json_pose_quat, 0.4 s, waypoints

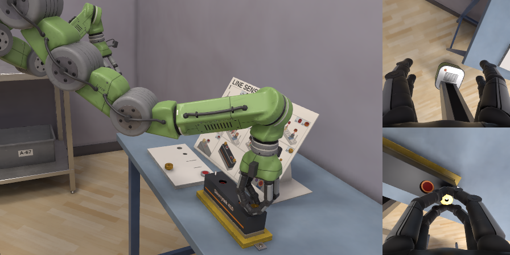R 510 -545 93, 0 0 -100, 42 -91 0, 0, tips 19 -2 145, 18 4 146, -18 4 145, -18 -2 144. L 407 336 192, 19 -10 -98, 28 -95 15, 126, tips 18 74 147, 18 -74 147, -18 -74 147, -18 74 147. Base. Camera -14 -1125 598, 46 80 -38, 88 -47 6
{"right": {"position": [0.510, -0.545, 0.093], "rotation": [0.000, 0.976, 0.217, -0.002], "gripper": 0.000, "thumb": [0.019, -0.002, 0.145], "index": [0.018, 0.004, 0.146], "middle": [-0.018, 0.004, 0.145], "ring": [-0.018, -0.002, 0.144]}, "left": {"position": [0.407, 0.336, 0.192], "rotation": [0.063, 0.983, 0.149, 0.087], "gripper": 0.126, "thumb": [0.018, 0.074, 0.147], "index": [0.018, -0.074, 0.147], "middle": [-0.018, -0.074, 0.147], "ring": [-0.018, 0.074, 0.147]}, "base": [0.000, 0.000, 0.000]}

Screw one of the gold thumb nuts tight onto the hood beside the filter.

{"right": {"position": [0.509, -0.544, 0.094], "gripper": 0.036, "thumb": [0.018, -0.024, 0.146], "index": [0.018, 0.029, 0.147], "middle": [-0.018, 0.029, 0.147], "ring": [-0.018, -0.029, 0.146]}, "left": {"position": [0.406, 0.337, 0.192], "rotation": [0.064, 0.983, 0.149, 0.088]}}
